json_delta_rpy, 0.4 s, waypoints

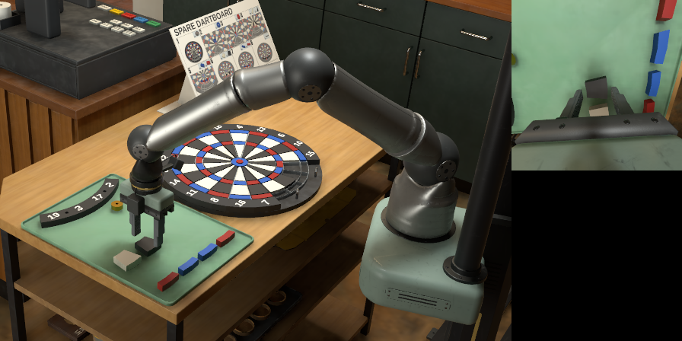R 598 212 43, 0 0 -100, -94 33 0, 52. Base. Camera 75 1518 1029, 19 -84 -50, -96 -26 7

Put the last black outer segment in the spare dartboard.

{"arm": {"position": {"x": -0.9, "y": -0.4, "z": -13.6}, "rotation": {"roll": 0.1, "pitch": -0.2, "yaw": 0.1}}, "base": {"forward": -0.1, "left": -0.1, "turn_left": 0.0}}
